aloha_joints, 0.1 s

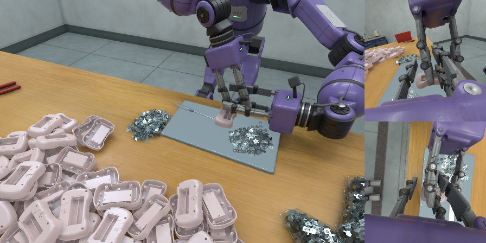R joints 138 46 -100 87 -66 48 -20, 659 140 817, 7 44 -89, 99 -13 2, 44. L joints 82 61 -42 61 -24 80 -96, 696 126 825, -8 -99 -9, -100 8 1, 45. Torso joints 238. Camera 1264 194 1193, -73 -28 -63, -37 93 2
[1.437, 1.065, -0.725, 1.065, -0.415, 1.394, -1.669, 0.35, 2.415, 0.804, -1.739, 1.526, -1.148, 0.843, -0.352, 0.35, 0.238]

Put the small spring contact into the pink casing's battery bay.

[1.436, 1.063, -0.722, 1.062, -0.414, 1.390, -1.676, 0.35, 2.414, 0.796, -1.737, 1.517, -1.139, 0.854, -0.353, 0.34, 0.238]
